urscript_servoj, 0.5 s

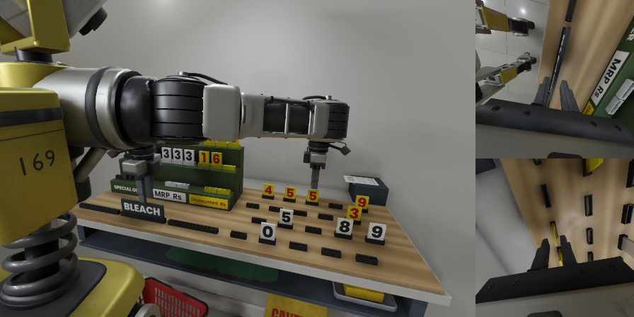R joints 81 63 -89 54 91 -82 91, 482 -540 94, 0 -1 -100, -99 17 0, 22. L joints 102 9 -114 115 -88 65 3, 299 -10 93, 0 0 -100, 98 -18 0, 22. Torso joints 475. Base. Camera -298 -344 399, 96 10 -28, 11 -99 2
servoj([1.4123, 1.0910, -1.5578, 0.9460, 1.5807, -1.4264, 1.5955]) # right
rq_move(205) # right
servoj([1.7750, 0.1531, -1.9835, 2.0107, -1.5400, 1.1411, 0.0597]) # left
rq_move(204) # left
set_torso([0.475])
set_base([0.000, 0.000, 0.0000])

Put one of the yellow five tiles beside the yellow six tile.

servoj([1.3678, 1.0723, -1.5602, 0.9170, 1.5914, -1.3811, 1.5853]) # right
servoj([1.7616, 0.1471, -1.9978, 2.0037, -1.5568, 1.1304, 0.0636]) # left
set_torso([0.482])
set_base([0.000, 0.000, 0.0001])
